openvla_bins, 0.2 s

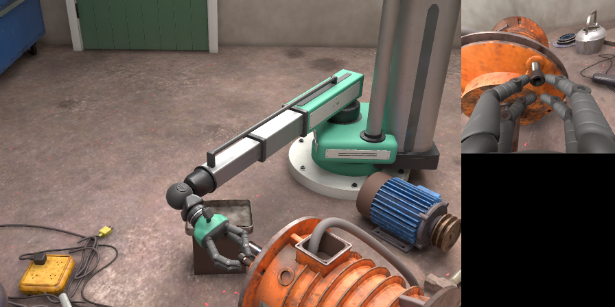R 25 265 1350, 65 62 -44, -76 53 -38, 20, tips 19 -20 146, 18 17 147, -18 11 146, -18 -10 146. Camera 1184, -1 -86 -51

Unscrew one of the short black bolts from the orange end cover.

128 128 128 122 122 132 4 128 140 122 128 111 117 128 111 117 128 144 117
